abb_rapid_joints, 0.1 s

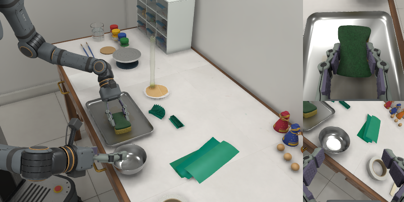R joints 23 13 78 66 -76 88, 623 -129 186, 38 77 -51, 91 -21 36, 106. L joints -6 14 92 57 -53 119, 512 169 29, 54 -55 -64, -71 -71 1, 47. Torso joints 759. Camera 919 -650 825, -25 75 -61, 95 32 0
T_ROB_R: MoveAbsJ [23.3,12.8,78.3,66.0,-76.4,88.0], vmax, fine, tool0;
T_ROB_R: g_MoveTo 106.0;
T_ROB_L: MoveAbsJ [-6.5,14.3,91.7,56.9,-53.3,119.0], vmax, fine, tool0;
T_ROB_L: g_MoveTo 47.1;
Set_torso [759.4];

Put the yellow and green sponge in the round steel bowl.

T_ROB_R: MoveAbsJ [23.2,12.8,78.5,66.0,-76.5,88.1], vmax, fine, tool0;
T_ROB_L: MoveAbsJ [-15.5,27.6,95.7,71.7,-47.6,116.1], vmax, fine, tool0;
T_ROB_L: g_MoveTo 45.0;
